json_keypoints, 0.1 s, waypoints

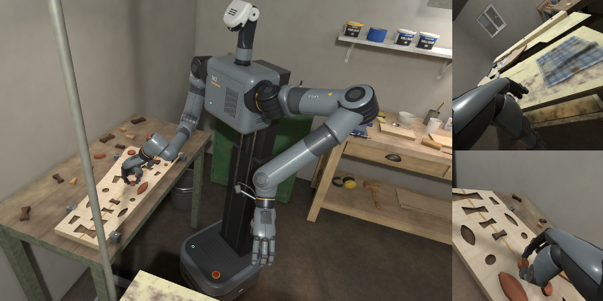R 481 -130 915, 0 0 -100, 76 -65 0, 8, tips 16 29 123, 25 62 124, 6 45 64, -14 43 56. L 322 456 984, 1 0 -100, -60 -80 0, 96, tips 17 13 122, 29 -106 123, 6 -107 125, -18 -107 121. Base. Camera 832 809 1725, -57 -62 -54, -77 63 11
{"right": {"points": [481.1, -130.4, 1035.5, 471.0, -121.4, 915.5, 491.9, -139.3, 915.5], "thumb": [16.3, 29.4, 123.0], "index": [24.9, 61.9, 124.2], "middle": [5.6, 45.0, 63.8], "ring": [-13.6, 43.3, 56.1]}, "left": {"points": [321.4, 455.5, 1104.5, 287.4, 409.0, 984.2, 356.6, 502.1, 984.7], "thumb": [16.9, 12.6, 122.0], "index": [29.1, -106.0, 123.5], "middle": [5.6, -106.9, 124.6], "ring": [-18.0, -107.0, 121.0]}, "base": [0.0, 0.0, 0.000]}

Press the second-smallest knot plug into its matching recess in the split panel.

{"right": {"points": [505.2, -77.3, 1030.5, 498.1, -70.1, 910.5, 513.2, -83.2, 910.5], "thumb": [19.1, 38.3, 121.0], "index": [23.9, 53.6, 121.4], "middle": [5.6, 45.0, 63.7], "ring": [-13.4, 43.4, 56.1]}, "left": {"points": [320.9, 456.5, 1103.7, 286.8, 410.4, 983.4, 356.7, 503.0, 984.0]}, "base": [-0.1, 0.0, 0.000]}
